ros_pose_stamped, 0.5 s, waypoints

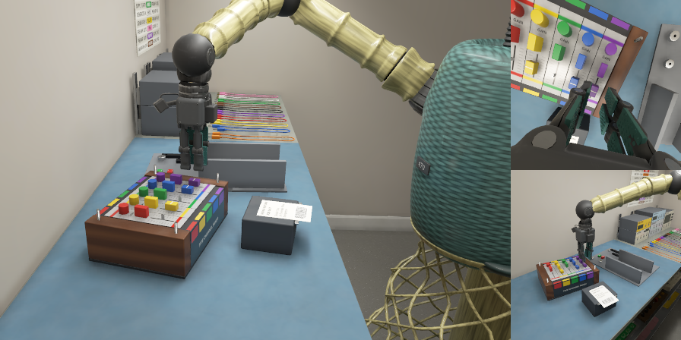R 736 -18 157, 0 0 -100, -25 -97 0, 25. Base. Camera 708 902 511, -11 -92 -38, -99 10 4
pose: {position: {x: 0.7364, y: -0.0183, z: 0.1571}, orientation: {x: -0.992, y: 0.128, z: 0.000, w: 0.001}}
gripper: {position: 0.0254}
base: {forward: 0.0000, left: 0.0000, turn_left: 0.000}

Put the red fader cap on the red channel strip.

pose: {position: {x: 0.7504, y: -0.0685, z: 0.1698}, orientation: {x: -0.983, y: -0.184, z: 0.000, w: 0.003}}
